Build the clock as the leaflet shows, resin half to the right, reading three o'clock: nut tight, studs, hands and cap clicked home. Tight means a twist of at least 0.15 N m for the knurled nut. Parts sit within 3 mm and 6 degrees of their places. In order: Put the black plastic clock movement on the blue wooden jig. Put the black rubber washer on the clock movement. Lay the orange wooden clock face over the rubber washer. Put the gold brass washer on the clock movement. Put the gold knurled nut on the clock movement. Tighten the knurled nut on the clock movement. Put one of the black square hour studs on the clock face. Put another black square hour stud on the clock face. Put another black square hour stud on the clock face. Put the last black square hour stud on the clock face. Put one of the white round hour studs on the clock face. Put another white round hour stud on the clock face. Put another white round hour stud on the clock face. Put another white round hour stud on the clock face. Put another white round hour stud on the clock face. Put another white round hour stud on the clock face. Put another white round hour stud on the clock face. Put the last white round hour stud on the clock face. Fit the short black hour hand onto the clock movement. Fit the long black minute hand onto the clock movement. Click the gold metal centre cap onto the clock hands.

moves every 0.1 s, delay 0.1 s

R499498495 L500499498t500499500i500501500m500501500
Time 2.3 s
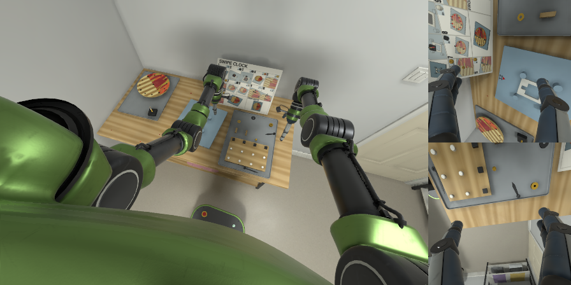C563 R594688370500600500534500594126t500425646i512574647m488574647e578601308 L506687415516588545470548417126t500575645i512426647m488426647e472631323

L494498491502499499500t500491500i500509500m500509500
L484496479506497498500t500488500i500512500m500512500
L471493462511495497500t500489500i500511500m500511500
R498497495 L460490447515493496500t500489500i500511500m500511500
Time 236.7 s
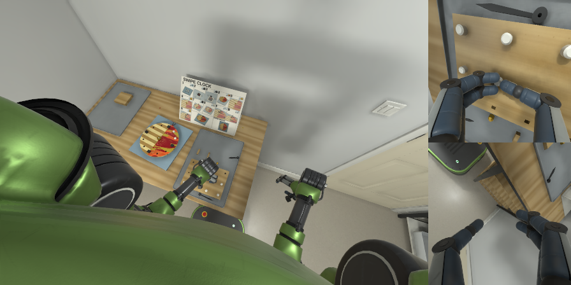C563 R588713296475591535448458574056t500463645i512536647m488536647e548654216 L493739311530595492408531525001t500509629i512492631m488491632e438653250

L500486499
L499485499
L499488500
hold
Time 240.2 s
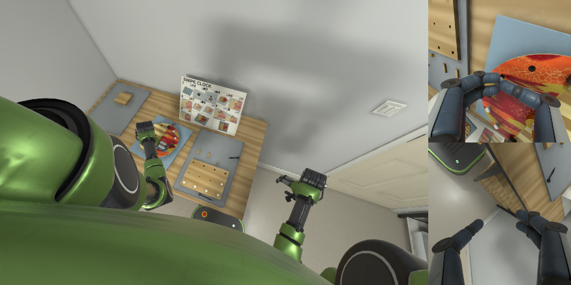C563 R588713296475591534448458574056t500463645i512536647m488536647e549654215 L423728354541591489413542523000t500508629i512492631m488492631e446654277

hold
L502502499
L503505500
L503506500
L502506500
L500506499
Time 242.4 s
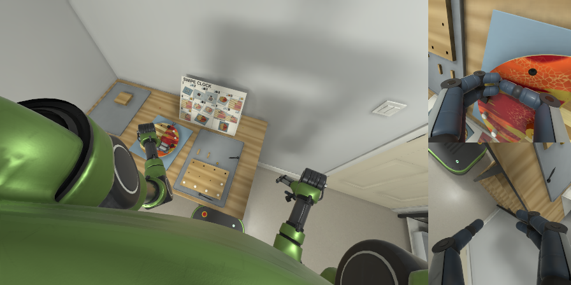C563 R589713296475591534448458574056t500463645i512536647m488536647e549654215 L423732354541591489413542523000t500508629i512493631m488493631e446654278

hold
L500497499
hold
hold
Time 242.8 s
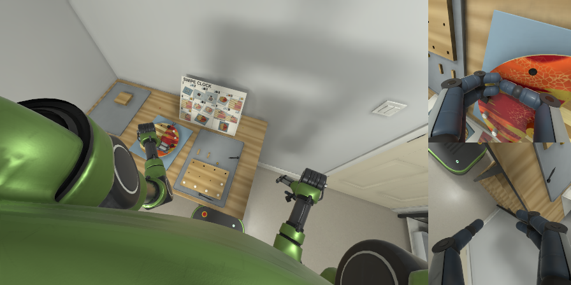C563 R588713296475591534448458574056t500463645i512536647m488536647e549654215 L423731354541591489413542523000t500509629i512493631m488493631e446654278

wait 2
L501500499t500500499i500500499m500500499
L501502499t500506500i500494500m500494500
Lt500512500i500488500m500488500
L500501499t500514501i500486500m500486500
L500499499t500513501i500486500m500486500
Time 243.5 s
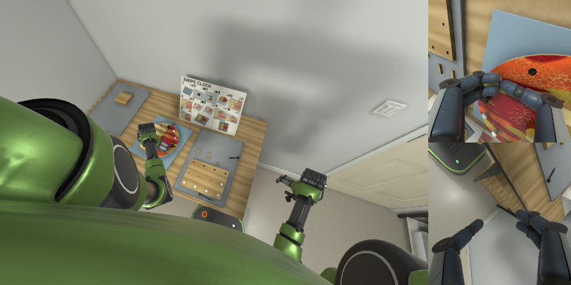C563 R588713296475591534448458574056t500463645i512536647m488536647e549654215 L423732354541591489413542523005t500512628i512490630m488490630e446654278

L500499499t500512502i500493500m500493500
L500497499t500511502
L499494499500500500500
L499488498t500508502
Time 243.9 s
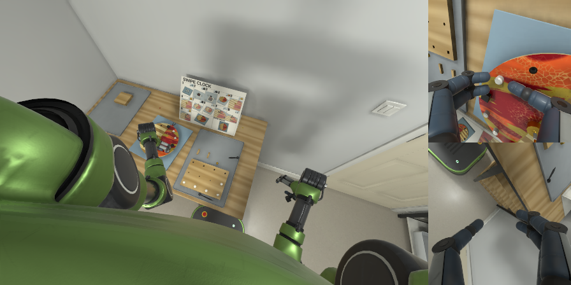C563 R588713296475591535448457574056t500463645i512536647m488536647e548654216 L423731355541591489412542524027t500522628i512478630m488478631e446654278

L499481498t500505502
L501471498t500500501
L505465496500501500500t500495500
L522470486500503501500
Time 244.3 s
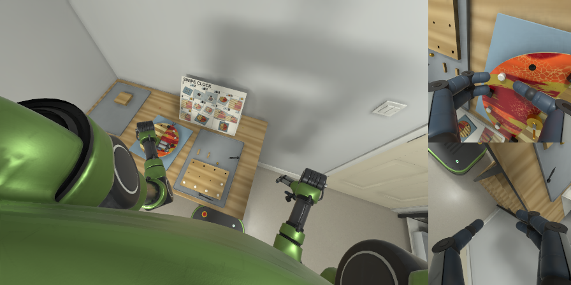C563 R589713295475591534448458574056t500463645i512536647m488536647e549654215 L423726354541591489412542524034t500529630i512478630m488478631e447654276

L542480475500506502500t500496499
L559490465500508502500t500498500
L569495460501510502500
L572497457501510502500t500499500
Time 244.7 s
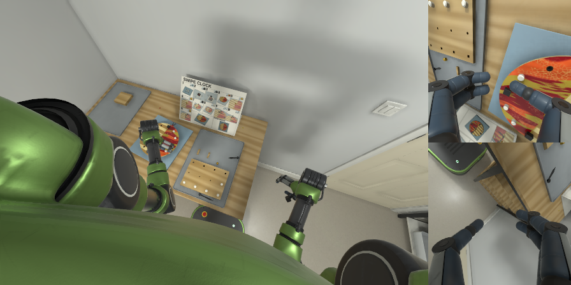C563 R588713295475591534448458574056t500463645i512536647m488536647e549654215 L433719349538592488413540528029t500524629i512478630m488478631e450655268

L574498456501510502500
L574499456501510502500
L574500456501511501500
L574500456501511501500
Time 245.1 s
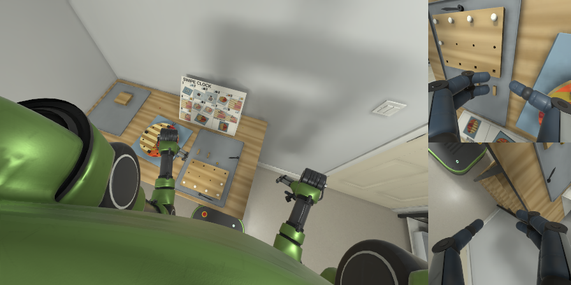C563 R588713296475591535448458574056t500463645i512536647m488536647e548654216 L455718336534593485415537537029t500523630i512478630m488478631e451654252

L574500456501511501500
L574500456501510501500
L574500456501510501500
L574502456501510501500
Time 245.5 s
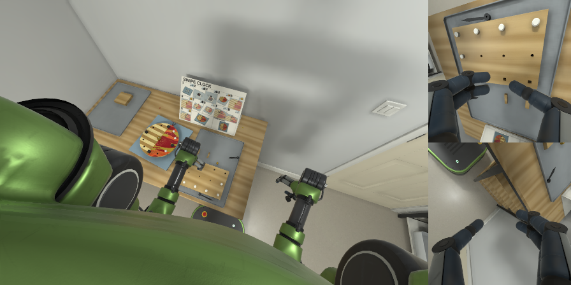C563 R588713296475591534448458574056t500463645i512536647m488536647e548654216 L478718323529594482419534547028t500523629i512478630m488478631e443653245

L573505458501511501500
L565515462501510501500
L553524469501509501500
L536529478
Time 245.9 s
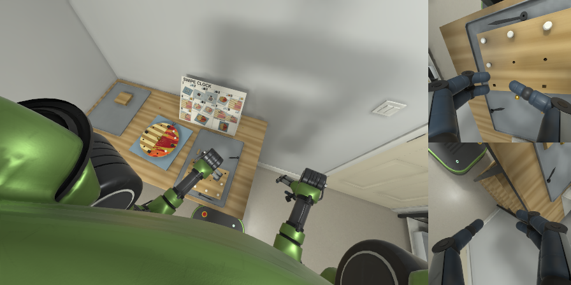C563 R588713296475591535448458574056t500463645i512536647m488536647e548654216 L500720311525595481424531557028t500523629i512478630m488478631e438653251

L521527487
L510519493500502499500
hold
hold
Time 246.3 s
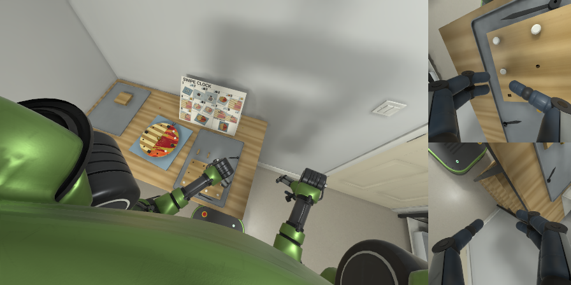C563 R588713296475591534448458574056t500463645i512536647m488536647e548654216 L509728305523595481426530561028t500523629i512478630m488478631e439654256

hold
hold
hold
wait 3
L500509499t500495500i500505500m500505500
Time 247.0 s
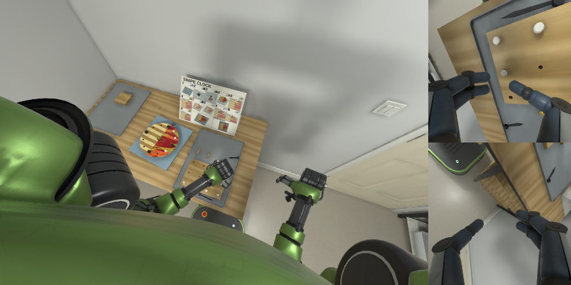C563 R588713296475591535448458574056t500463645i512536647m488536647e548654216 L509729305524595480427531561028t500523629i512478630m488478631e440654256

L501518500
L501525500t500495500m500505500
L500525500t500496500i500505500m500505500
L500521499t500497498i500502499m500502499
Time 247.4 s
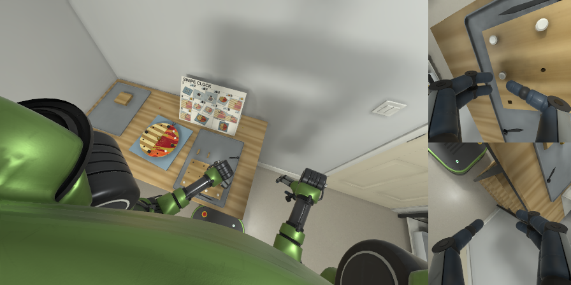C563 R588713296475591535448458574056t500463645i512536647m488536647e548654216 L509734305523595480427531561019t500518629i512482630m488482631e441654257

L499516499t500498500i500503500m500502500
L500510499t500496498i500502499m500503499
Lt500500501i500501501m500501501
Lt500497499i500502499m500503499
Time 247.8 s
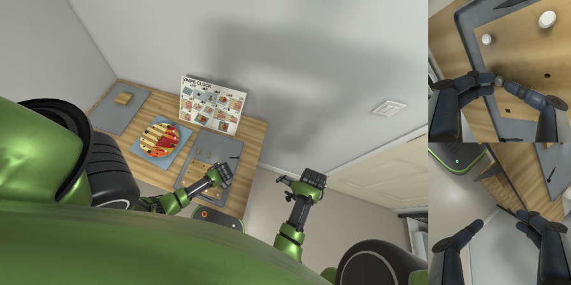C563 R588713296475591535448458574056t500463645i512536647m488536647e548654216 L510739305524595480427531561012t500515628i512485630m488485630e442654258

Lt500501502i500500501m500500501
Lt500501501
Lt500502501
Lt500497501i500504500m500504500
Lt500496501i500505500m500505500
L499500499i500505500m500505500
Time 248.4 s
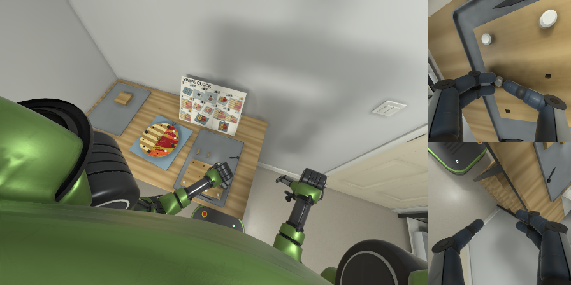C563 R588713296475591535448458574056t500463645i512536647m488536647e548654216 L510739305524595480427531561009t500513629i512487631m488487631e442654258

Lt500495500i500505500m500505500
Lt500495500i500505500m500505500
Lt500500499i500505500m500505500
Lt500499499i500501499m500502499
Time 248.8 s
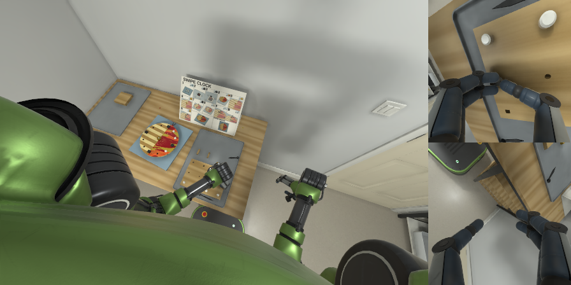C563 R588713296475591535448458574056t500463645i512536647m488536647e548654216 L510739305524595480427531561001t500509630i512491632m488492632e442654258

Lt500497498i500502498m500502498
Lm500502498
hold
hold
